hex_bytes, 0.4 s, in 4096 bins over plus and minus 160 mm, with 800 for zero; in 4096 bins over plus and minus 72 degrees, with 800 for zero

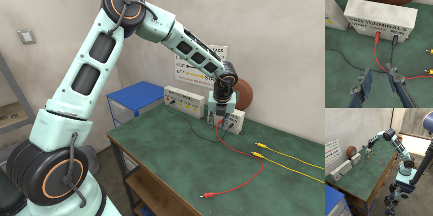R 220 449 595, 11 94 31, 96 -1 -29, 35. Base. Camera 558, -4 50 86, 100 7 0

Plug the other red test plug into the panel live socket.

3097856809BE85A3ACBFC800800800
